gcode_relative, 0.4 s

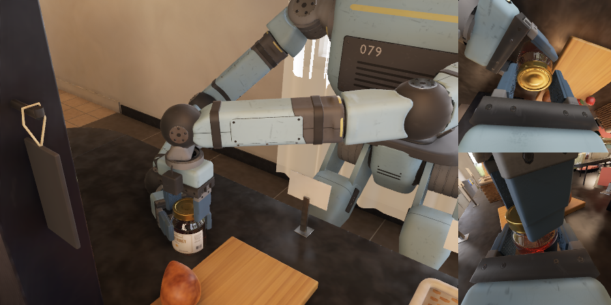R 682 -181 55, 42 91 0, 91 -42 0, 69. L 682 -182 99, 0 0 -100, -10 99 0, 58. Camera 1138 286 583, -68 -54 -49, -62 78 0

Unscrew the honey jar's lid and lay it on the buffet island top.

T1 G91 G1 X0.0 Y0.0 Z0.0 A0.0 B0.0 C0.0 S55.0
T2 G91 G1 X-0.3 Y0.3 Z-0.3 A-0.1 B0.4 C8.8 S45.0
